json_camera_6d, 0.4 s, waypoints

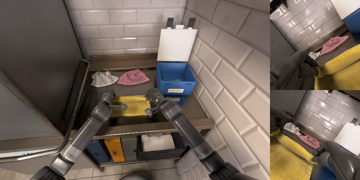R 77 51 728, -27 28 92, -20 -95 23, 0, tips 15 46 125, 23 54 127, 7 54 128, -12 47 121, -27 49 110. L -137 45 742, 3 23 97, 9 97 -23, 0, tips 15 -41 125, 22 -52 126, 3 -50 126, -12 -47 122, -28 -49 109. Base. Head -6 46. Camera 1476, 0 -70 -72
{"right": {"position": [0.077, 0.051, 0.728], "rotation": [-0.943, 0.122, -0.310, -0.198, -0.954, 0.227], "gripper": 0.000, "thumb": [0.015, 0.046, 0.125], "index": [0.023, 0.054, 0.127], "middle": [0.007, 0.054, 0.128], "ring": [-0.012, 0.047, 0.121], "little": [-0.027, 0.049, 0.110]}, "left": {"position": [-0.137, 0.045, 0.742], "rotation": [0.995, -0.094, -0.013, 0.089, 0.969, -0.232], "gripper": 0.000, "thumb": [0.015, -0.041, 0.125], "index": [0.022, -0.052, 0.126], "middle": [0.003, -0.050, 0.126], "ring": [-0.012, -0.047, 0.122], "little": [-0.028, -0.049, 0.109]}, "base": [0.000, 0.000, 0.000], "head": [-0.098, 0.798]}

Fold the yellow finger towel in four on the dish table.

{"right": {"position": [0.083, 0.085, 0.707], "rotation": [-0.942, 0.125, -0.312, -0.183, -0.969, 0.164], "gripper": 0.000, "thumb": [0.020, 0.085, 0.103], "index": [0.019, 0.030, 0.115], "middle": [0.005, 0.039, 0.119], "ring": [-0.012, 0.047, 0.121], "little": [-0.027, 0.050, 0.110]}, "left": {"position": [-0.140, 0.073, 0.723], "rotation": [0.996, -0.094, -0.005, 0.092, 0.981, -0.169], "gripper": 0.000, "thumb": [0.020, -0.081, 0.104], "index": [0.018, -0.028, 0.115], "middle": [0.005, -0.040, 0.120], "ring": [-0.012, -0.048, 0.122], "little": [-0.028, -0.049, 0.109]}, "base": [0.000, 0.000, 0.000], "head": [-0.097, 0.799]}
